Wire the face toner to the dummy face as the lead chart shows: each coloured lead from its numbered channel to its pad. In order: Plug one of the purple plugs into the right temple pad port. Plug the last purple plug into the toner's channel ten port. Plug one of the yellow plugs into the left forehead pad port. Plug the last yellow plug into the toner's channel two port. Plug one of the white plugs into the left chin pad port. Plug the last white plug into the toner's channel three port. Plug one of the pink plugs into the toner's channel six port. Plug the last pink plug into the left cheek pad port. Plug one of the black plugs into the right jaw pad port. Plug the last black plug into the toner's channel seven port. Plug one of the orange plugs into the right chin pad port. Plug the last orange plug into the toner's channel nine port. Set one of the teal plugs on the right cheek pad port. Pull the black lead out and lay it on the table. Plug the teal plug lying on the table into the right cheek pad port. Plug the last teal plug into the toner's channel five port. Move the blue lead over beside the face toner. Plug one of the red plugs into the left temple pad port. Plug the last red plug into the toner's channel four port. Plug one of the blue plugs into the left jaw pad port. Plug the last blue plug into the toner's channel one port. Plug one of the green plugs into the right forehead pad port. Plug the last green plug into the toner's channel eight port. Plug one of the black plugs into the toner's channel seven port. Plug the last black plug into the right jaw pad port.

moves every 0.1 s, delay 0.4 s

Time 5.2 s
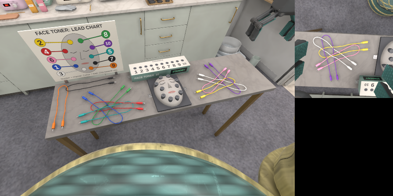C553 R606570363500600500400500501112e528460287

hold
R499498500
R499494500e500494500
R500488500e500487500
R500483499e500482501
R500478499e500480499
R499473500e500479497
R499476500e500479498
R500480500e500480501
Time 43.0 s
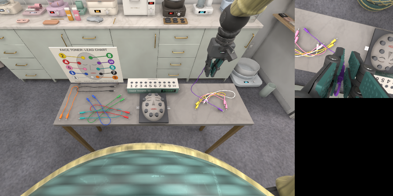C553 R568616368500600503400500501011e569464295

R465531509509484503500
R463533510509485504500
R461534511508487504500
R461536511506490503500
R463537509504493502500
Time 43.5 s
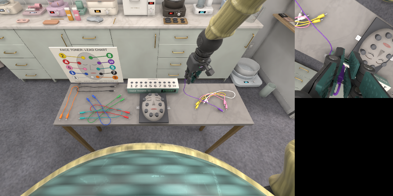C553 R550633374495598519404500471011e564472309

R474537506503496502500
R486536503502498501500
R494531502501499501500
R499523502
R501512500
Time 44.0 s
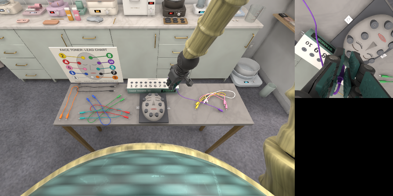C553 R529652379485595528412500452011e553487327

R500503499
hold
hold
hold
hold
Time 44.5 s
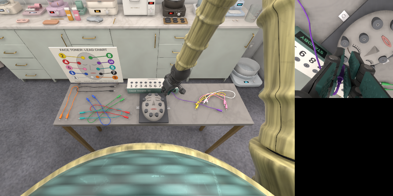C553 R527665380484594529413500451011e550495334

R501500500
R502500500
hold
hold
hold
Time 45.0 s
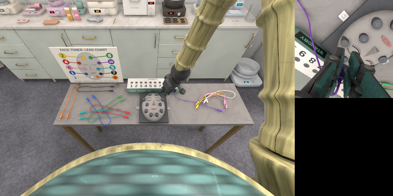C553 R527665380484594529413500451011e550495334

R498504500
R498511501
R499523501
R499533501
R499529501
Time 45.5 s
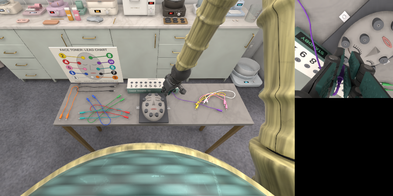C553 R527665380484594529413500451011e550495334

R500519499
R499511499
R499509499
R500508500
R500508501
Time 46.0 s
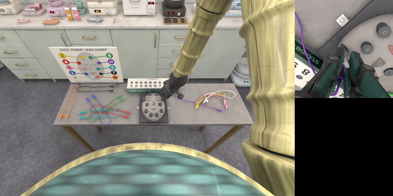C553 R527677381484595528413500451011e547505341

hold
R501506499
hold
hold
R501500499
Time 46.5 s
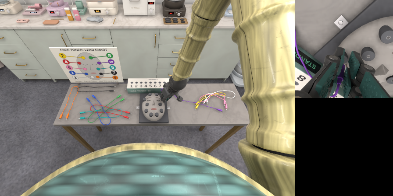C553 R526682382483594530413500451011e546510345

R502495499
R502494500
R501497498
R501501498
R501504500
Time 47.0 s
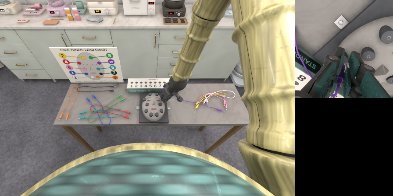C553 R527681381484594529413500451011e546509344

R500505501
R499504500
R500503499
hold
hold
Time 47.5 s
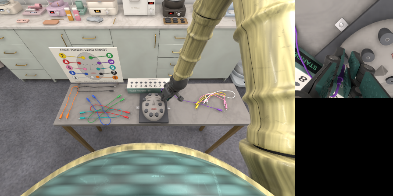C553 R528681380484594529413500451011e546509344

R500499499
R500495499
R500495499
R500497498
R500502499
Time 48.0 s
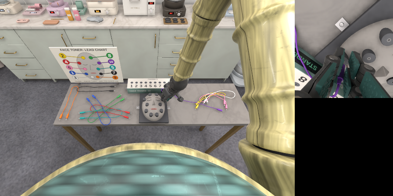C553 R528681381484594529413500451011e546509344

R500505500
R500505500
R500504500
hold
hold
